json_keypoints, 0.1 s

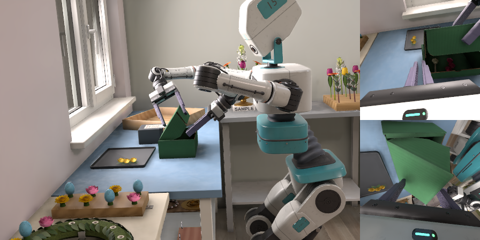R 499 -81 154, -34 63 -70, -89 1 45, 98. L 425 53 116, 78 1 -62, 2 -100 1, 13. Base. Camera 311 1850 543, 8 -98 -20, -100 -7 -7
{"right": {"points": [540.3, -156.1, 238.1, 551.6, -81.8, 127.4, 446.2, -80.1, 180.9]}, "left": {"points": [331.3, 52.6, 190.2, 425.5, 36.8, 115.8, 425.0, 70.0, 115.5]}, "base": [0.0, 0.0, 0.000]}

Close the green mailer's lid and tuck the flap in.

{"right": {"points": [533.7, -156.1, 235.9, 550.3, -82.7, 125.5, 443.0, -80.6, 173.3]}, "left": {"points": [336.6, 77.2, 206.9, 425.7, 61.4, 126.4, 425.2, 94.7, 126.2]}, "base": [0.1, 0.0, 0.000]}
